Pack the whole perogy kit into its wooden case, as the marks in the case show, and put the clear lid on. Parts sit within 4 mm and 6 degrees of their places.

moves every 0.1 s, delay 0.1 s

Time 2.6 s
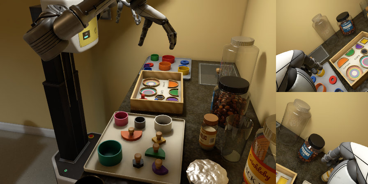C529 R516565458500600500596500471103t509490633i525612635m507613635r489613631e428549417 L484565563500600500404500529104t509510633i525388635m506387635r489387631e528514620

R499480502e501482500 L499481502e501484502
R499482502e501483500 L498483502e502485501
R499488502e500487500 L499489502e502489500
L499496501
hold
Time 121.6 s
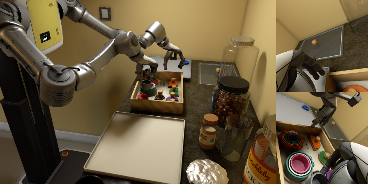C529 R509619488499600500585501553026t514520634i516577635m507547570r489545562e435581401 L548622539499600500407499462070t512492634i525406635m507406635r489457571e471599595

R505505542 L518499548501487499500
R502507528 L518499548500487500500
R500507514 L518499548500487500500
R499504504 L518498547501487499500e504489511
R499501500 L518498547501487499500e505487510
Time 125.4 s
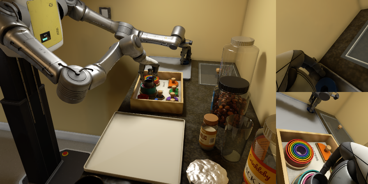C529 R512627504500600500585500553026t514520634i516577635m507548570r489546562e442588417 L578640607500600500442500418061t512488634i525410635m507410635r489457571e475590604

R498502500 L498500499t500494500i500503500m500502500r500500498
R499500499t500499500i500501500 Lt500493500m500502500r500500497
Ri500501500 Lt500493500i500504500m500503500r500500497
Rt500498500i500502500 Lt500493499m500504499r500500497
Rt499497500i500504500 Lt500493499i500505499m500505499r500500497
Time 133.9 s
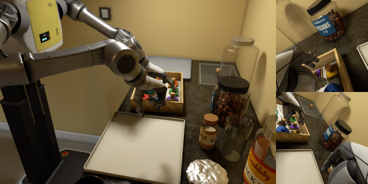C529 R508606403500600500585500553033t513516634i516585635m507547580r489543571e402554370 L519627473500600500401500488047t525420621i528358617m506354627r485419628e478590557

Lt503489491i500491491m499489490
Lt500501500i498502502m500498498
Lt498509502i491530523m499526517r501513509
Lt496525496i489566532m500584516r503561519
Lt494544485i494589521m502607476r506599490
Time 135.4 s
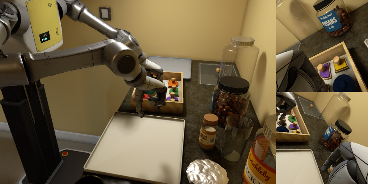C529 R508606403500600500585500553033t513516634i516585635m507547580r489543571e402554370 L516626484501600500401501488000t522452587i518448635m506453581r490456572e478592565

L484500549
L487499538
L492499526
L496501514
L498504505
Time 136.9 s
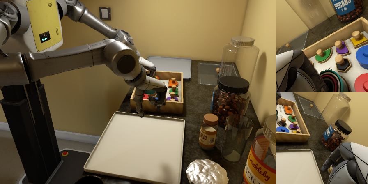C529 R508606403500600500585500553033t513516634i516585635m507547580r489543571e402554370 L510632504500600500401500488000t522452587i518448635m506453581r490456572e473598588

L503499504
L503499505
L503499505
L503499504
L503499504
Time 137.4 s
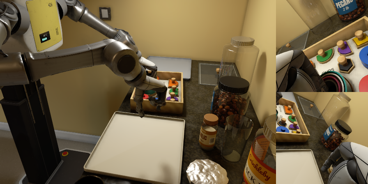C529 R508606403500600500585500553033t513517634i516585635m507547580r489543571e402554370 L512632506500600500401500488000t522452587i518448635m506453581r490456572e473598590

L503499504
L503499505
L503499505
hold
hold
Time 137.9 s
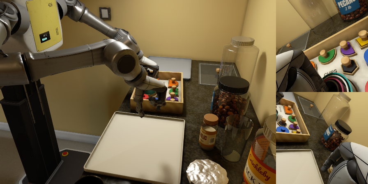C529 R508606403500600500585500553033t513516634i516585635m507547580r489543571e402554370 L514632508500600500401500488000t522452587i519448635m506453581r490456572e473597591

L498499500
L497499498
L496499497
L495499498
L495500498
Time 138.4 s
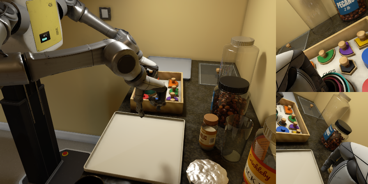C529 R508606403500600500585500553033t513516634i516585635m507547580r489543571e402554370 L513632506500600500401500488000t522452587i519448635m506453581r490456572e473597590

L495500498
L495499497
L495499497
L495499497
L495499498
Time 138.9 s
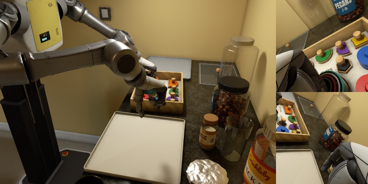C529 R508606403500600500585500553033t513517634i516585635m507547580r489543571e402554370 L511632504500600500401500488000t522452587i519448635m506453581r490456572e473598588

L495499498
L495499498
L497499498
L498499500
L500499502
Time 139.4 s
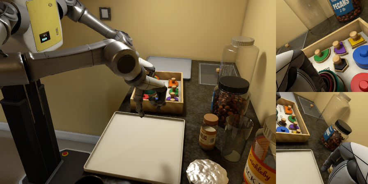C529 R508606403500600500585500553033t513516634i516585635m507547580r489543571e402554370 L509632503500600500401500488000t522452587i519448635m506453581r490456572e473599587

L501499504e503496503
L502499505
L503499505
L502499504
L502499504
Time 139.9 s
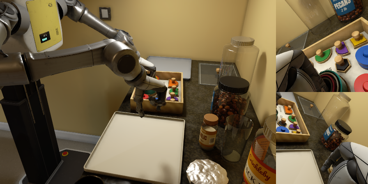C529 R508606403500600500585500553033t513517634i516585635m507547580r489543571e402554370 L511632504500600500401500488000t522452587i519448635m506453581r490456572e473598588

L501498504
L500496503
L499495501
L499494501
L499494501
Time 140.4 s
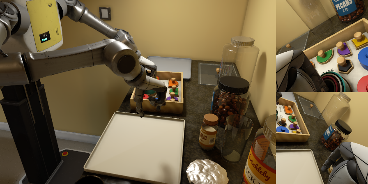C529 R508606403500600500585500553033t513516634i516585635m507547580r489543571e402554370 L511631505500600500401500488000t522452587i519448635m506453581r490456572e474598589

L499495501
L499495501
L499494501
L499494501
L500494501
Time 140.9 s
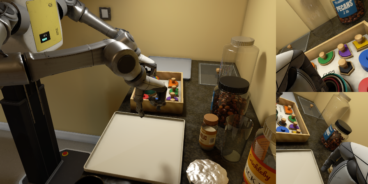C529 R508606403500600500585500553033t513516634i516585635m507547580r489543571e402554370 L511628505500600500401500488000t522452587i519448635m506453581r490456572e474597588

L500494502
L499495502
L499496501
hold
hold
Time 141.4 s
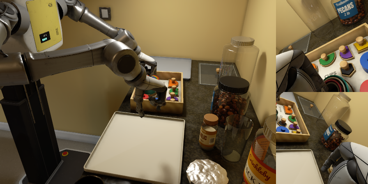C529 R508606403500600500585500553033t513516634i516585635m507547580r489543571e402554370 L511626505500600500401500488000t522452587i519448635m506453581r490456572e475596588

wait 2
L506493508
L515488517500501500500
L526490526e505484522
L535493533e503483527
L538496536499501500500e501484528
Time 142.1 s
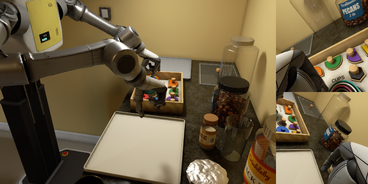C529 R508606403500600500585500553033t513516634i516585635m507547580r489543571e402554370 L518623511500600501401500489000t522452587i519448635m506453581r490456572e476592594

L538498536499502500500
L538499537
L537499537500501500500
L538499536500501499500
L538499536500502499500e500486515
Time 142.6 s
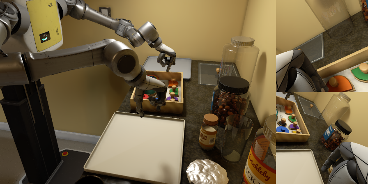C529 R508606403500600500585500553033t513517634i516585635m507547580r489543571e402554370 L542622531499600500400499492000t522452587i519448635m506453581r490456572e476583609

L538499536e501485513
L537499536500501499500
L537500536500502499500
L537499535
L538499536499501499500
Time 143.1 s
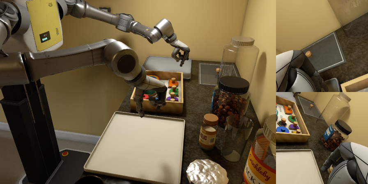C529 R508606404500600500585500553033t513517634i516585635m507547580r489543571e402554370 L562622548499600501400499495000t522452587i519448635m506453581r490456572e477577614

L538499536500501499500
L538499536500502499500
L538500535
R499499501 L537502534500501499500
L536504533
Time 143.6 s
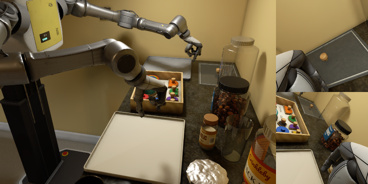C529 R508606404500600500585500553033t513517634i516585635m507547580r489543571e402554370 L584622567499600500400499498000t522452587i519448635m506453581r490456572e480572611

L532510529
L525515524501501498500
L514514514
L504510505
L498505501
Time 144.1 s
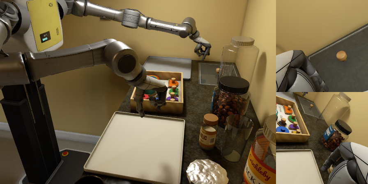C529 R508606404500600500585500553033t513517634i516585635m507547580r489543571e402554370 L600628581499600500400499500000t522452587i519448635m506453581r490456572e487568595

hold
hold
hold
hold
hold
L496499499
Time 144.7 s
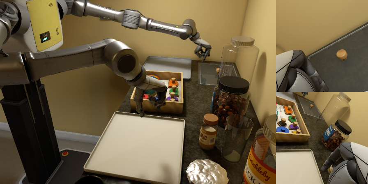C529 R508606404500600500585500553033t513517634i516585635m507547580r489543571e402554370 L600629582500600500400500499000t522452587i519448635m506453581r490456572e487569594

L494499499
hold
L496498500
hold
hold
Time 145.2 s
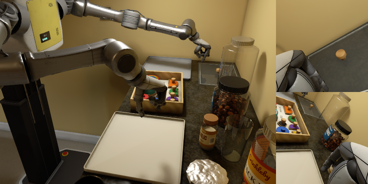C529 R508606404500600500585500553033t513517634i516585635m507547580r489543571e402554370 L600629581500600500400500499000t522452587i519448635m506453581r490456572e486569595

hold
B506496500
B517490500
B527484500
B534480500
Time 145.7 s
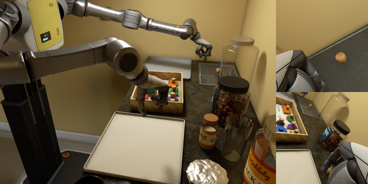C529 R511604401500600499585500553033t513516634i516585635m507547580r489543571e405554367 L602629579500600500400500499000t522452587i519448635m506453581r490456572e489569593

B538477499
B537478499
B532481500
L494496504 B523486500
B512493500
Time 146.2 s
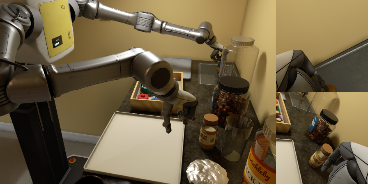C529 R529606384500600500585500553033t513517634i516585635m507547580r489543571e420554352 L620630561500600501400500499000t522452587i519448635m506453581r490456572e505569578

hold
hold
hold
hold
hold
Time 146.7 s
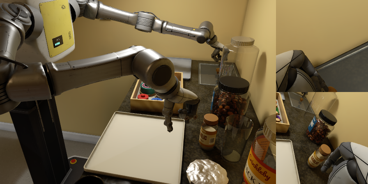C529 R529605384500600500585500552033t513516634i516585635m507547580r489543571e422554349 L620629561500600500400500500000t522452587i519448635m506453581r490456572e508569575

hold
hold
hold
hold
hold
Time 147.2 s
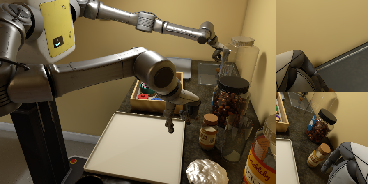C529 R529606383500600500585500553033t513517634i516585635m507547580r489543571e423554349 L621629560500600500400500499000t522452587i519448635m506453581r490456572e508569575

Lt500499503i500496501m500500501
Lt498502521i499480504m500499514
Lt493521542i500460504m499488536
Lt489546542i504452502m499456549
Lt490550524i505462498m501444537
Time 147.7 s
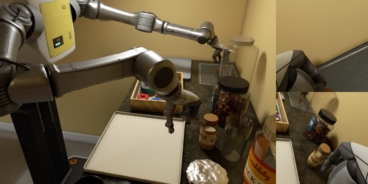C529 R529606383500600500585500553033t513516634i516585635m507547580r489543571e423554349 L621630560500600500400500499011t518462620i518423639m505448608r490456572e508569574

Li506476496m502450516
Lt497517498i504485496m501473502
Lt499508498
Lt500503499m500501500
Lt501495500i501498499m500506500
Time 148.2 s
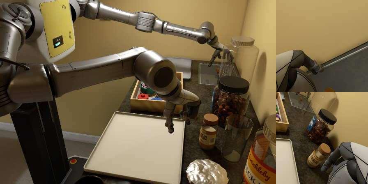C529 R529606383500600500585500553033t513517634i516585635m507547580r489543571e423554349 L621630560500600500400500499102t509509633i525393636m506389635r490456572e508569574

Lt501491500i501502499m500509500
Lt502490500i501505499m500510500
Lt502490500i500506498m500511500
Lt502490500i500507499m500511500
Lt502489501i500508500m500511500
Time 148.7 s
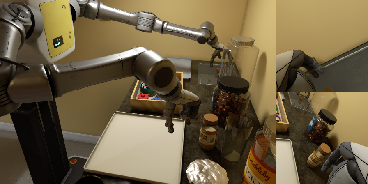C529 R529606383500600500585500553033t513516634i516585635m507547580r489543571e423554349 L621629560500600500400500499075t511494634i526401635m506405635r490456572e508569575

Lt502489500i500509500m500511500
Lt502489500i500510500m500510500
Lt500497500i500511500m500505500
Lt500498500i500505500m500503500
Lt500498500i500505500
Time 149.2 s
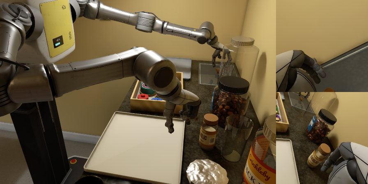C529 R529606383500600500585500553033t513516634i516585635m507547580r489543571e423554349 L621629560500600500400500499050t513483634i526415635m506417635r490456572e508569575

Li500501500m500502500r500500499
Lt501488498i499506499m500507498r500500497
Lt500499500i500502500m501500500r499500500
L496499501t500493500i500504500m500503500r499500500
L495500503t499505501i501499500m500497501r500500501
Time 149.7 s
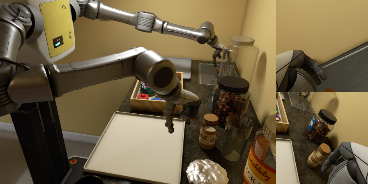C529 R529606383500600500585500553033t513516634i516585635m507547580r489543571e423554349 L621629560500600500400500499040t514476634i525420635m507421635r489456571e508569575

L495501504i500499500
L496503502
L497504500
L498506500m500499500
L498508500
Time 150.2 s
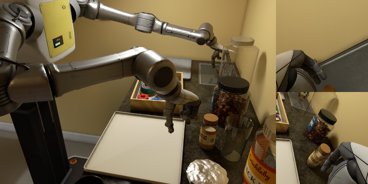C529 R529606383500600500585500553033t513517634i516585635m507547580r489543571e423554349 L620632561500600500400500500044t514480634i525419635m507419635r489456571e507570575

L497509500t500499500
L496509501t501496500i500503500m500504500
L496507500t501492500i500507500m500507500
L497503500t502490500i500509500m500510500
Lt501494500m500506500
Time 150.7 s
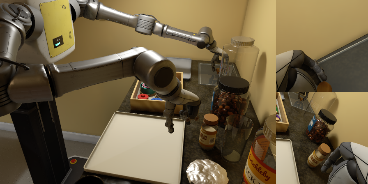C529 R529606383500600500585500553033t513517634i516585635m507547580r489543571e423554349 L620637561500600500400500500034t514474634i525424635m507424635r489456571e507572572

Lt500494499m500503499
Lt501485495i499506498m500506497r500500497
Lt502477492i499509497m500509496
Lt501479493i499509497r500500497
Lt501479493i499511497m499511496r500500497
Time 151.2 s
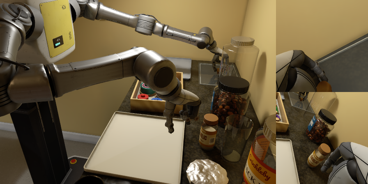C529 R529606383500600500585500553033t513517634i516585635m507547580r489543571e423554349 L621637561500600500400500500023t516468633i526429635m507429634r489456568e508572571

Lt501478493i498512497r500500497
L496493500t502477493m500512496r500500497
L496486500t502476492i498513496r500499497
L496478501t502475492i498514496m500513496r500499497
L496472501t502475491r500499497
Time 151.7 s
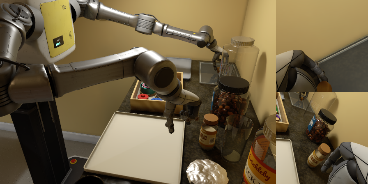C529 R530606383500600500585500553033t513516634i516585635m507547580r489543571e423554349 L621634561500600500400500499023t516468633i526429635m507429635r489456563e507572573

L496468501t502475491m499513495r500499498
L496467500t502475491
L489470500t502475491r500498499
L476475500t502475491
L464482501t502475491e483501541
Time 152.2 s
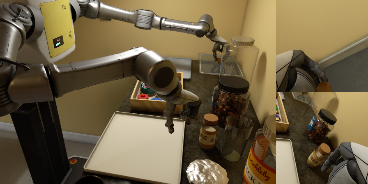C529 R529606383500600500585500553033t513516634i516585635m507547580r489543571e423554349 L618619561500600501400500499022t516468634i525429635m506430635r489454561e506567583

L458488502t501475491e479502541
L456493501499499501500t501475491e479504535
L456496498499499501500t501475491e479504530
L457498495t501475491e481504525
L458499492500499501500t501475491e482503521
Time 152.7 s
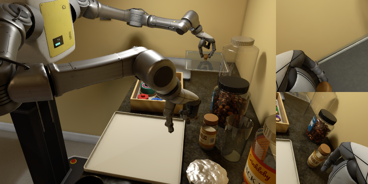C529 R529605383500600500585500553033t513517634i516585635m507547580r489543571e423554349 L595614561501600500400501498022t516468634i525429635m506430635r489453560e494569606

L459500489t501475491e485503516
L460499485t501475491e488504512
L461499480t501475491e492505507
L463499476500499501500t501475491e496505502
L466498474t501475491
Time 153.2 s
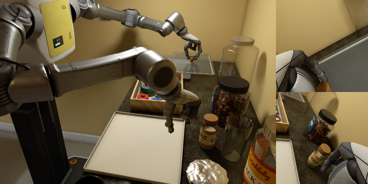C529 R529606383500600500585500553033t513516634i516585635m507547580r489543571e423554349 L572615552501600501400501497022t516468634i525429635m506430635r489453560e484571617

L468499472t501475491
L469499470500499501500t500475491
L469499469t500475491
L470499469t500475491
L470499469t500475491
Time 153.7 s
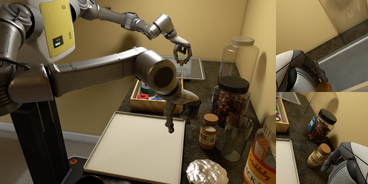C529 R529606383500600500585500553033t513517634i516585635m507547580r489543571e423554349 L557615538501600501400501495022t516468634i525429635m506430635r489453560e485576614

L471499468500499500500t500475491
L471499468t500475491
L472499468t500475491e511511477
L472499468500500501500t500475491e512510475
L472499468500499501500t500475491e512512472
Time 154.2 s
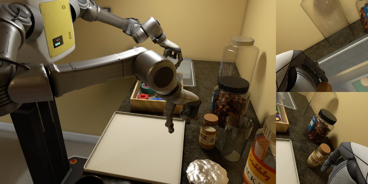C529 R529606383500600500585500553033t513517634i516585635m507547580r489543571e423554349 L542615521502600501400502494022t516468634i525429635m506430635r489453560e489583605

L472500468t500475491e510514470
L473501469t500475491e509513470
L475502471500500500500t499475491e508512471
L480502478t499475491
L486503486t499475492
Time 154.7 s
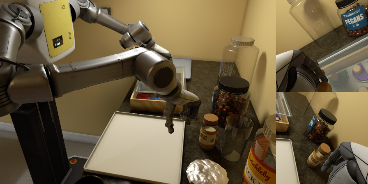C529 R529606383500600500585500553033t513517634i516585635m507547580r489543571e423554349 L527616505501600501400501493022t516468634i525429635m506430635r489453560e493590589

L492502493t499475492
Lt499475491
Lt499475491
Lt499475491
Lt499475491
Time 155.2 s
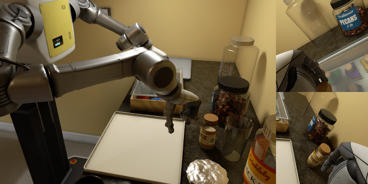C529 R529606383500600500585500553033t513517634i516585635m507547580r489543571e423554349 L525618502501600501400501493022t515468634i525429635m506430635r489453560e493593585

Lt499475491
Lt499475491
L501499502t499475491
L501499503t499475491
Lt498475491
Lt498475491
Lt498475491
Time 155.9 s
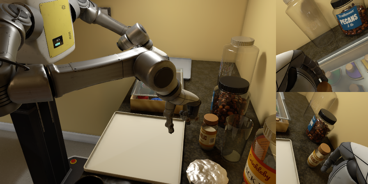C529 R529606383500600500585500553033t513516634i516585635m507547580r489543571e423554349 L525618502501600501400501493022t515468634i525429635m506430635r489453560e493593585

Lt498475491
L498500501t498475491
L498502501t498475491
L498503502t498475491
L498503502t498475491
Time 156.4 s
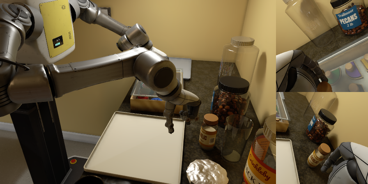C529 R529606383500600500585500553033t513516634i516585635m507547580r489543571e423554349 L525619502501600501400501493022t515468634i525429635m506430635r489453560e493593585

L498503501t498475491
L499503501t498475491
L499503501t498475491
L498504501t497475491
L498504501t497475491
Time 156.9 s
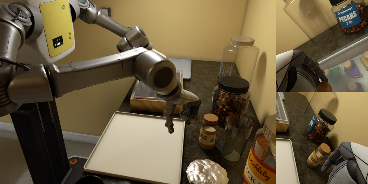C529 R529606383500600500585500553033t513516634i516585635m507547580r489543571e423554349 L525622502501600501400501493022t515468634i525429635m506430635r489453560e492594586

L499503501t497475491
L499501501t497475491
Lt497475491
Lt497475491
Lt497475491
L499500501t497479493i499512496m500510496
Lt498491498i500505499m500504499
